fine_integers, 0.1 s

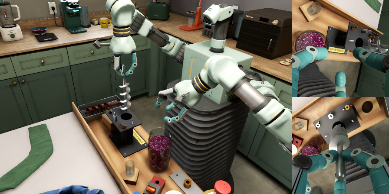R 504 -28 354, 0 0 -100, -86 -51 0, 7, tips 0 -12 146, 10 6 146, -9 5 146. L 449 170 279, 42 -49 -76, 62 -46 64, 45, tips 0 31 147, 26 -15 146, -27 -16 147. Base. Camera 841 647 725, -46 -71 -54, -84 54 1
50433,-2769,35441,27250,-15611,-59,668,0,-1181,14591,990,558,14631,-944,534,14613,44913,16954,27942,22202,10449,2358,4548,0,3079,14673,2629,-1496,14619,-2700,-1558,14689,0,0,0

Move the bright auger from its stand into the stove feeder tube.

50440,-2042,33817,27289,-15657,-67,0,0,372,13714,-1005,-536,13334,1033,-578,13232,44909,16861,27966,22220,10440,2378,4611,0,3081,14665,2562,-1473,14628,-2672,-1568,14704,6,3,3
